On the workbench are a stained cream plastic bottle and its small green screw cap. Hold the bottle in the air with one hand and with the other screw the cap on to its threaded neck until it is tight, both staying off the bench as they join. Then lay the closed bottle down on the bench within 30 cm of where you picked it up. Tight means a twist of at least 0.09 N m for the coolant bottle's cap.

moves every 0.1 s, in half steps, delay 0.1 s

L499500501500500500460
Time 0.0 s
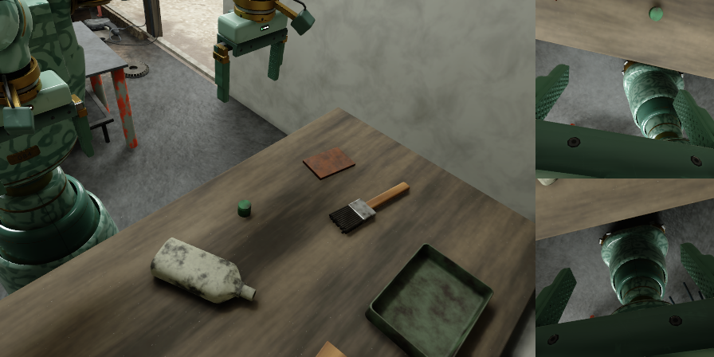C545 R430601347499600501429500430110e371545304 L501592396500600500429500430110e493557465

R513506499499498499500 L499510493500498500460
R535514497497496497500 L501526480500494500460
R561526492496492493500 L504544466500488500488
R582536485492488488500 L505562456500484500500
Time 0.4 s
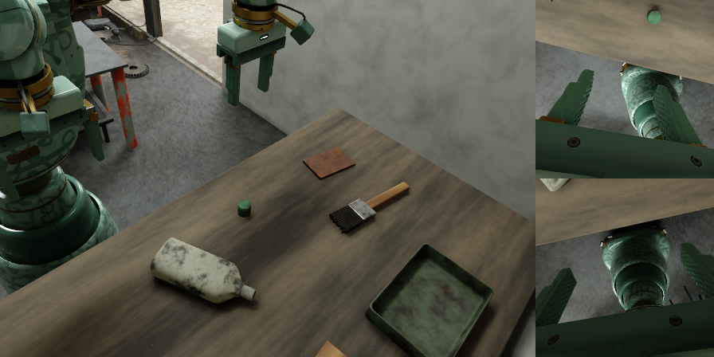C545 R436603347501600500431500428110e374546306 L501596393500600500432501427060e493558463

R592542484489486486500 L504570455500478500500
R594546486489482483500 L504574458499474499500
R591550486486478480500 L502576462497472500500
R591552483485476478500 L501578463497470500500
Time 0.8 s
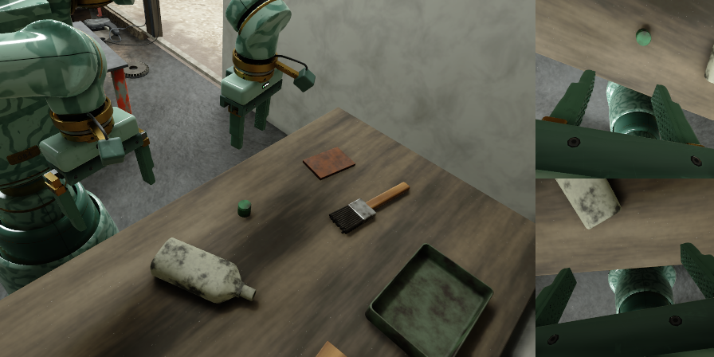C545 R456613343512599493440502420110e384552312 L502612384500600501445501416060e494564455

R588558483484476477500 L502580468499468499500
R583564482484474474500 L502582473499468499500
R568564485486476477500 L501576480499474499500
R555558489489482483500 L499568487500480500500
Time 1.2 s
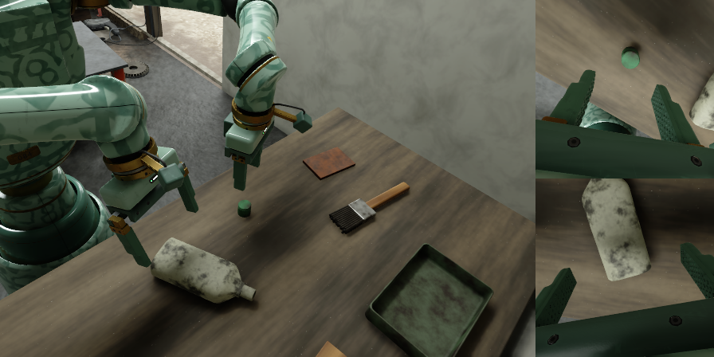C545 R475627340530594486456501410110e391561318 L503630377500600501466501406060e495572449

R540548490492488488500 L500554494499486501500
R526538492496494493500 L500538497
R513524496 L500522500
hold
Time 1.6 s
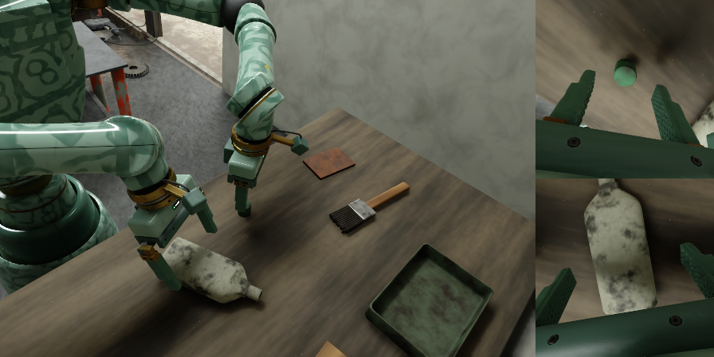C545 R483637338538591485463500407110e395570322 L503641376499600500474500403060e494578447

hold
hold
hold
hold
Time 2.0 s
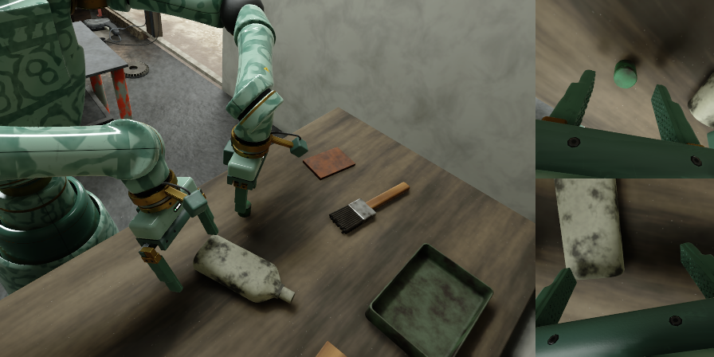C545 R483638338538591485463500407110e395571322 L503641376500600500474500403060e494579447

L497498500
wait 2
R499496501 L501496501
R500482503 L510482510
R503468506500502497500 L521466522
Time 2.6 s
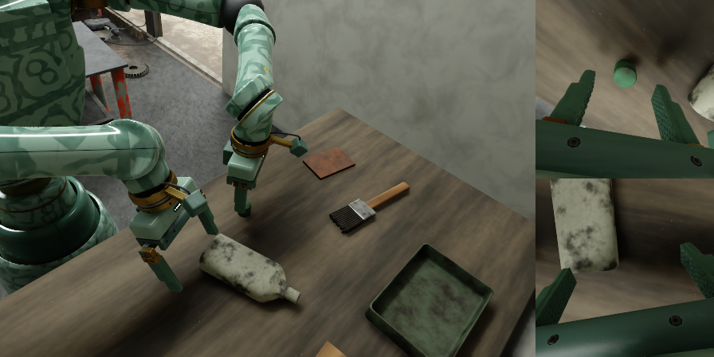C545 R483637338538591485463500407110e395571322 L503641376500600500474500404060e494579447

R516470520503508489500 L530450532
R533484532506512478500e505514509 L537440539
R537504531506514475500e508530512 L539442538
R531522521505512479500 L532450531501500499500
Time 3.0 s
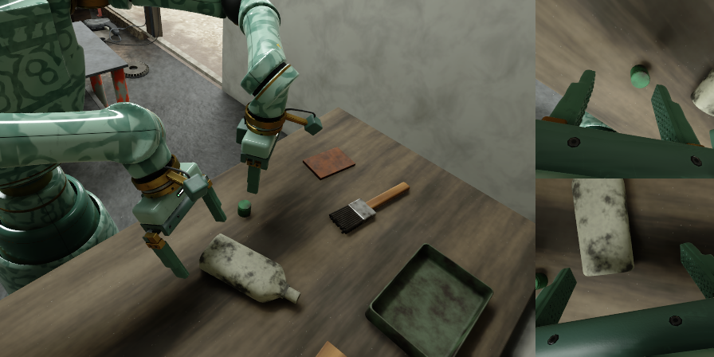C545 R487632342545588485458506409110e396570323 L509631382500600500474500403060e495574453

R522526512502508487500 L522462523
R514520503500504494500 L517474517
R507510502 L508486509
hold
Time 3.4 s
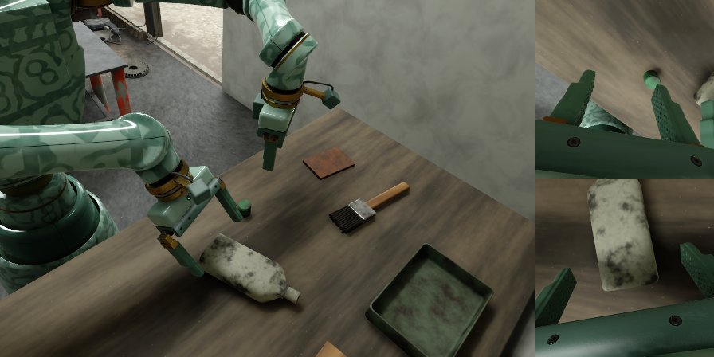C545 R492637344553583483453512413110e397576327 L515622388500600500474500404060e495570457

hold
R510518496501500499483
R523538492
R526542492500500500500
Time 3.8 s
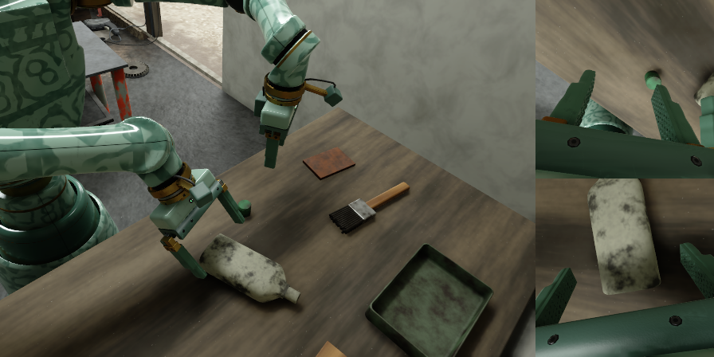C545 R494639344553583483453513413097e398578328 L515622388500600500474500403060e495570457

R523534492
R517524495 L499498501
R511516497
R506508497
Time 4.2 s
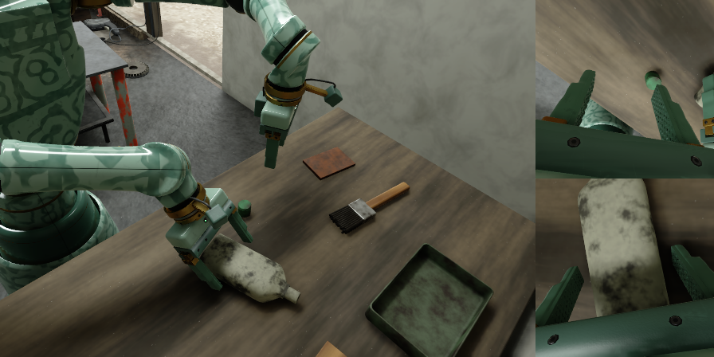C545 R499647342553583484453513413093e401584335 L515622388500600500474500403060e495570457

hold
hold
hold
R499500501500500500472
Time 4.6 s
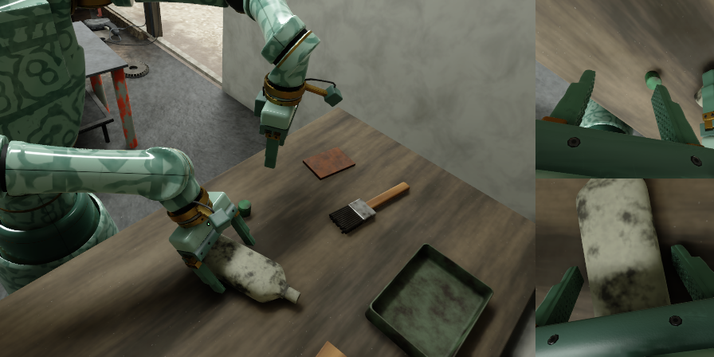C545 R500648342553583484453513413093e401585337 L515622388500600500474500403060e495570457

hold
hold
hold
R500486500
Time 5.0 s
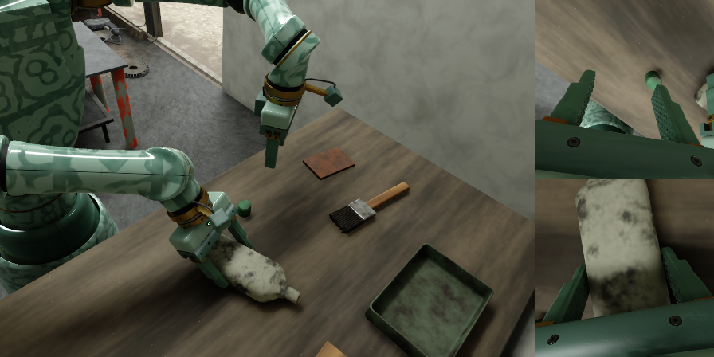C545 R500648342553583484453513413072e401585337 L515622388500600500474500403060e495570457

R500462500499498499493
R500442500497488489500
R500432503495470472500
R500432503495460460500
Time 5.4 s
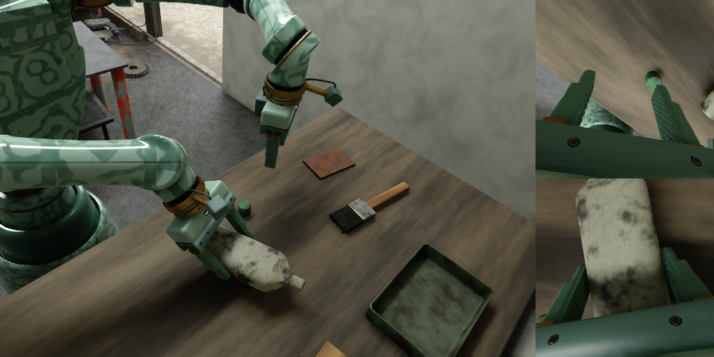C545 R500639342559579486460514410072e400581332 L515622388500600500474500403060e495570457

R498438504497456459500e444514423
R498446507496456457500
R497452506494456456500
R494456506496456457500
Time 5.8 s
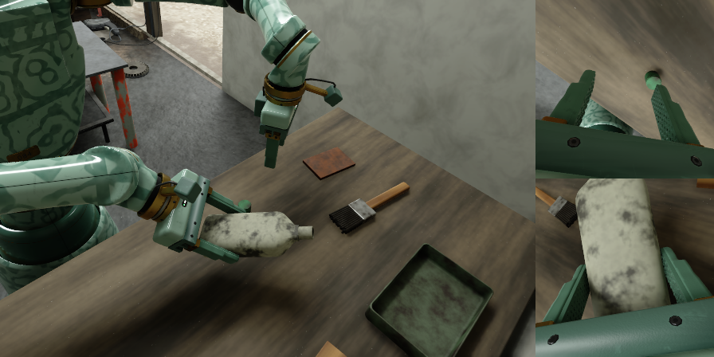C545 R500626343583556507496518402072e388582316 L515622388500600500474500403060e495570457

R491456505494456459500
R490458507494456456500 L490506493500496500500
R489458503494456456500 L475518480500488500500
R483456497496458457500 L461536465500472500500
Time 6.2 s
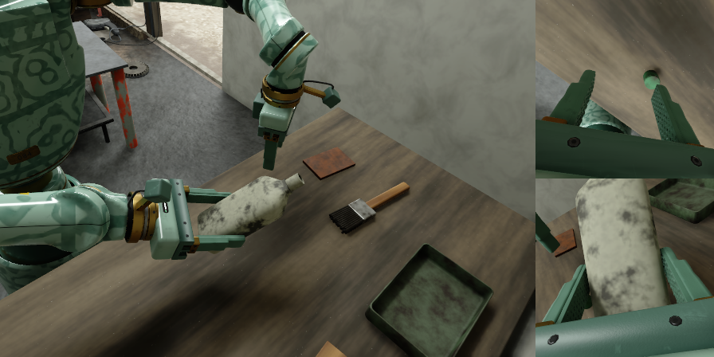C545 R498617344590528534533508406072e381582308 L514623387500600500476500403060e495570456

R479458498494458459500 L453550453500456500500
R476464501494458462500 L454554458500450500500
R476470501495464466500 L465550469500452500500
R479476501496472473500 L479542481497462500500
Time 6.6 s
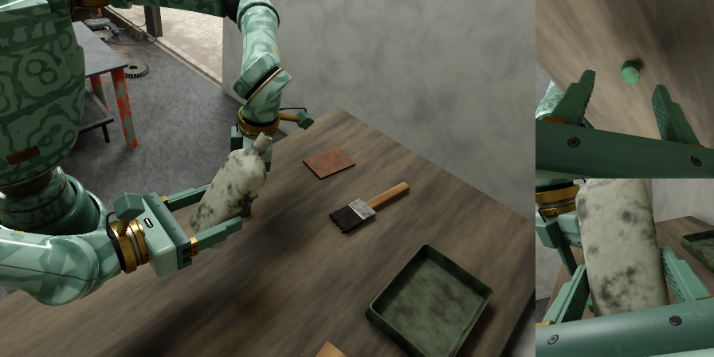C545 R494608343580504560560490421072e383576309 L504634378500600501509501400060e495573449

R482480501498478480500 L489534491497476500500
R486486500499486487500 L494524497500486500500
L497510500
hold
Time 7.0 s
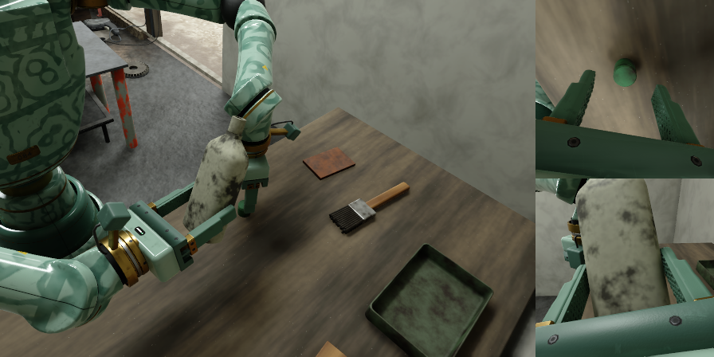C545 R491605343571495571569481430072e385579311 L502641375500600500526500403060e494576446

R499498501499500499500
L500498500
hold
L500508500500500500488
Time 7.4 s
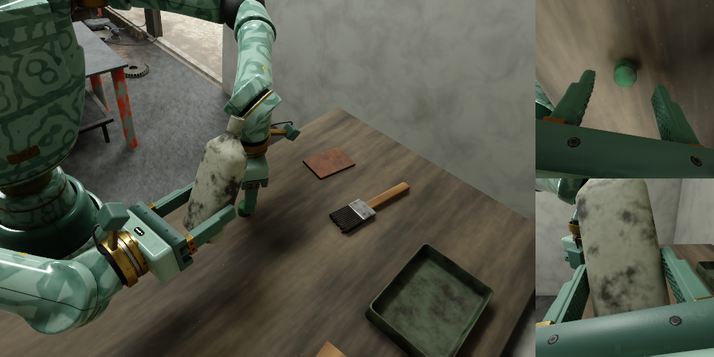C545 R491605343571495571569480430072e385580311 L502641375500600500526500403060e494576446

L500524500
L500532503
L500530503
L500526500
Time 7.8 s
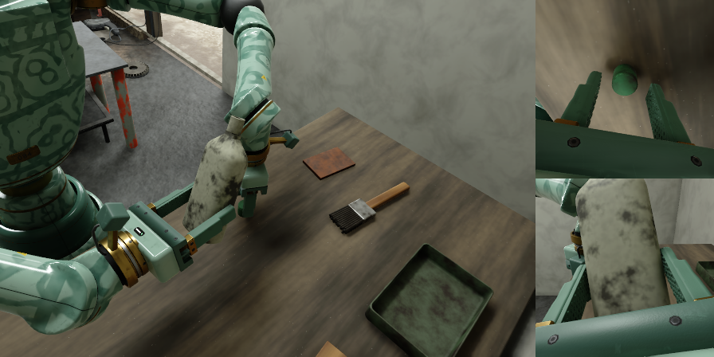C545 R491605343571495571569480430072e385580311 L502647376500600501526501403048e494579446

L500518500
L499510501
L499504501
hold
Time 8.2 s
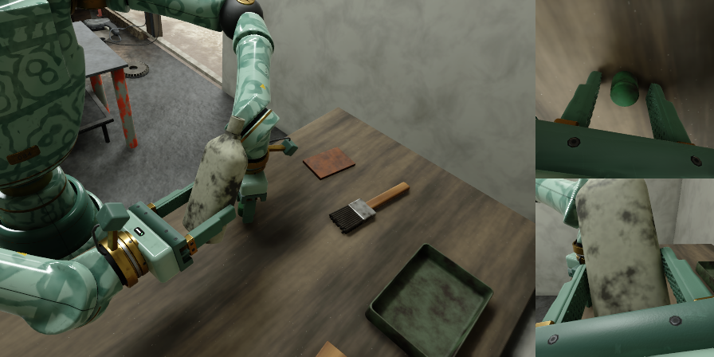C545 R491605343571495571569480430072e385580311 L503650376500600500526500403048e494581445

hold
hold
L499498501500500500469
hold
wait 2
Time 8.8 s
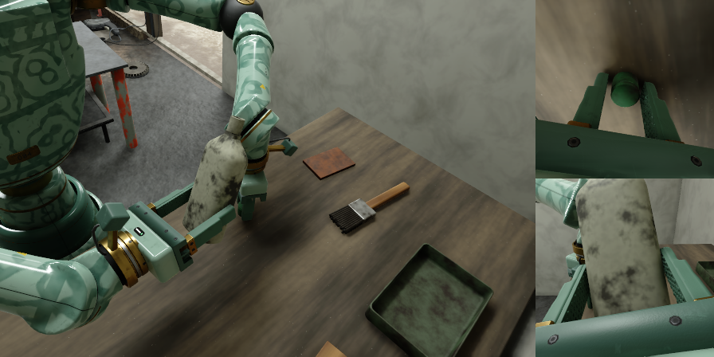C545 R491605343571495571568480430072e385580311 L502650376500600500526500403026e494581446

hold
hold
L500486500
L500462500
R499498501 L499436499
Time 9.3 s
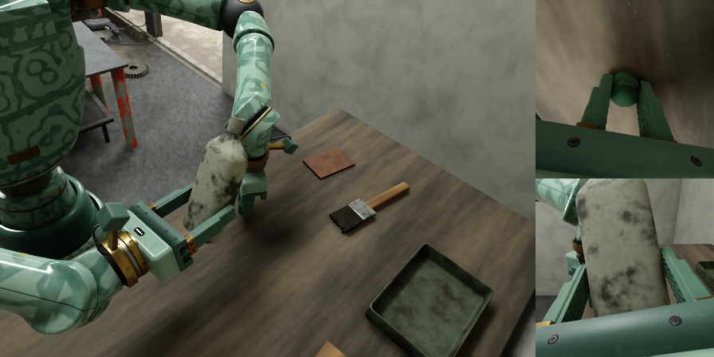C545 R491605343571495571569480430072e385580311 L503648376500600500526500403026e494580446

L499414499497500500500
L497400497496498501500
L497396497494494503500
L496398496494494503500
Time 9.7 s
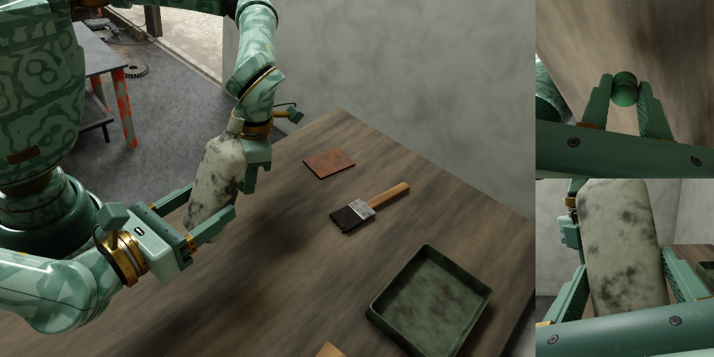C545 R491605343571495571569480430072e385580311 L502629375500600497527497404026e495572448

L496398493491494503500
L496398490491492503500
L496400490489490503500
L496400487487490504500
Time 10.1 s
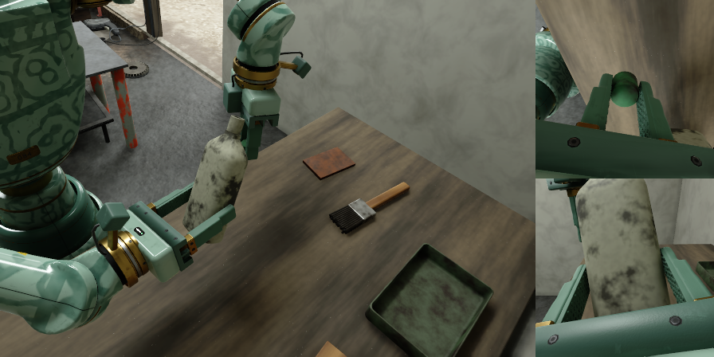C545 R491605343571495571569480430072e385580311 L502606373498600491533492406026e494561449

L495398486487490504500
L492398483486490502500
L492400480483488502500
L492406477482486504500
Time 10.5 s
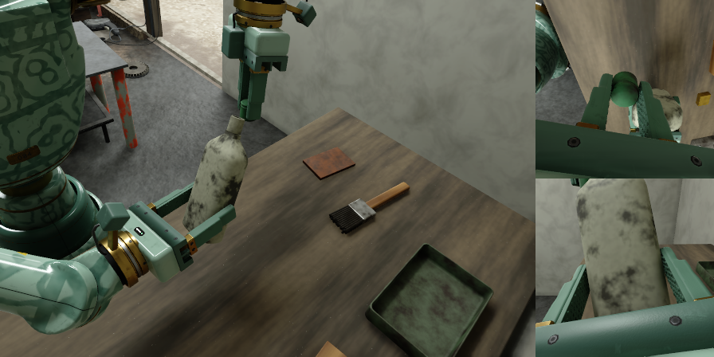C545 R491605343571495571569480430072e385580311 L501584369497598479541482410026e493551449

L491420476483486505500
L491442473484488504500
L491464473486490502500
L492482480489492503500
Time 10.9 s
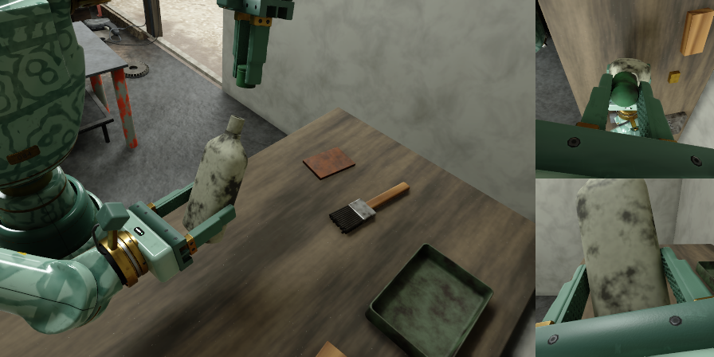C545 R491605343571495571568480430072e385580311 L499568364497594467550473418026e490545448

L496494490
hold
hold
L499498501
L497510497e504516499
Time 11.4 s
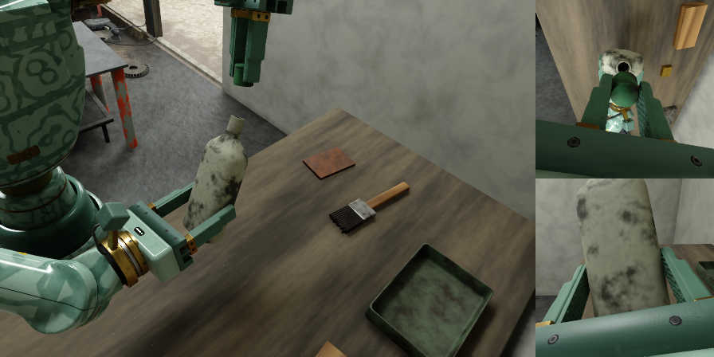C545 R491605343571495571569480430072e385580311 L498567361497593463552470420026e490544447

L496530490496500501500e508526500
L493540484e508528500
L491536484e506522494
L492524486e503514494
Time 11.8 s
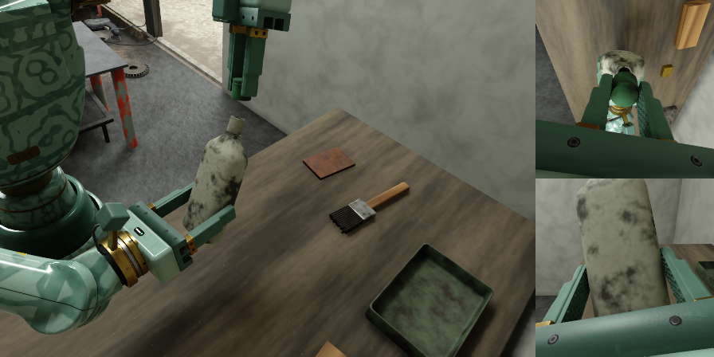C545 R491605343571495571568480430072e385580311 L498572359496592462553469421026e492549447

L495514491e502508496
L499508499e500500500
L501506501e501504501
L504504502499500501500e501506504
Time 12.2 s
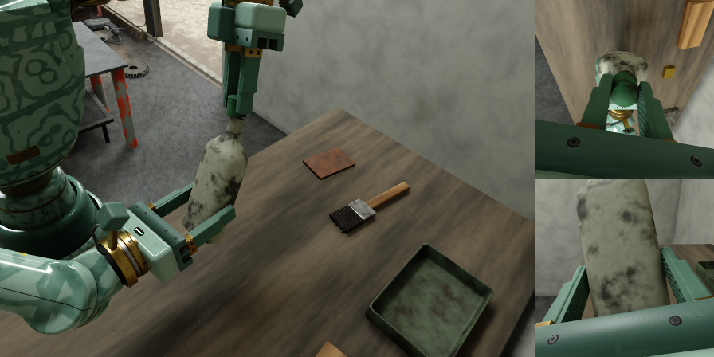C545 R491605343571495571569480430072e385580311 L497577357496592462552469421026e492550446

L506504503497502506500
L504502502493504510500
L501502501488506517500
L499504499487508521500
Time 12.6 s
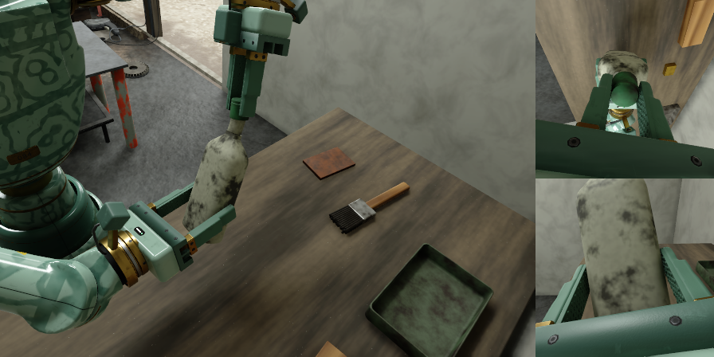C545 R491605343571495570568480430072e385579311 L498578357492591459552469421026e493552447

L496508496487508521500
L496506496490506515500
L499502499494502508500
hold
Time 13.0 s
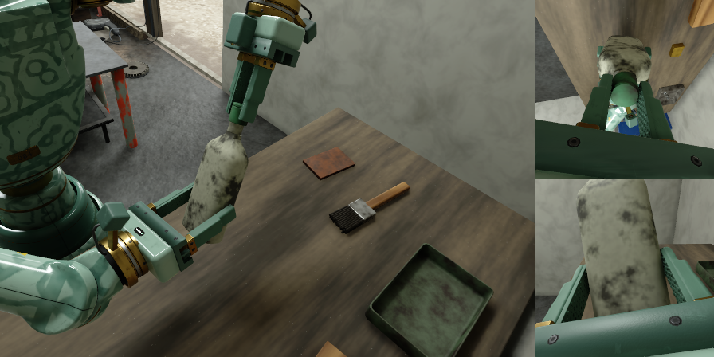C545 R491605343571495571568480430072e385580311 L498579357477585452552469421026e494558449

hold
L494504497
L493510493
L493510493
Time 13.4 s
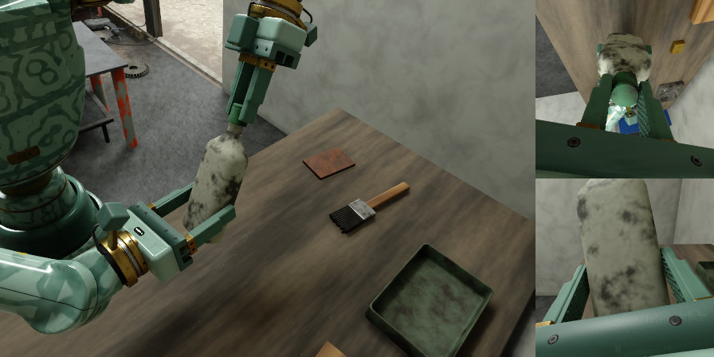C545 R491605343571495571568480430072e385580311 L497580356476584451553469421026e494558449

L496506496499506496500
L499502499491532481500
L499502499481560466500
L499502499479572457500
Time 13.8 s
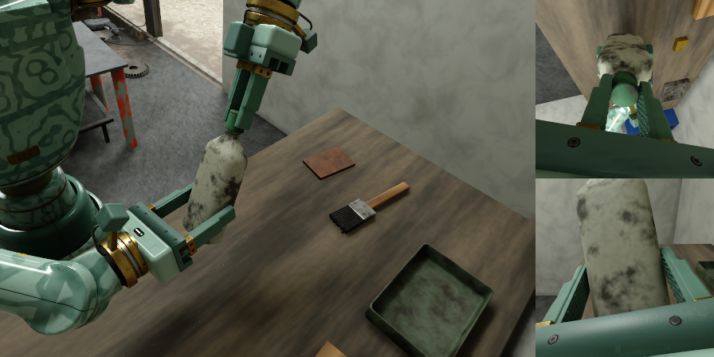C545 R490605343571495571568480430072e385580311 L497581355476584451542464417026e494560448

L499502499477576456500
L497502500477576456500
L497500500477576456500
L499500499477574456500
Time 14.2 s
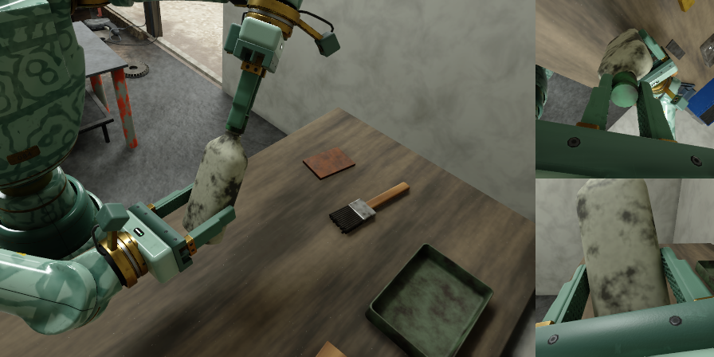C545 R490605343571495571568480430072e385579311 L497581355475584451478446418026e494564446

R500498503 L499500499477574456500
L497502500477574456500
L497500500477574456500
L497500497477576456500
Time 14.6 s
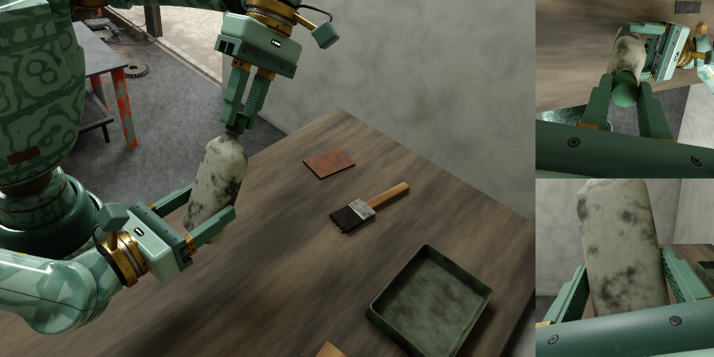C545 R490605343571495571568480430072e385580311 L497581355476584451423453456026e494568444

L497500497477576456500
L497500500477576456500
L497500500477576456500
L497500500479574457500
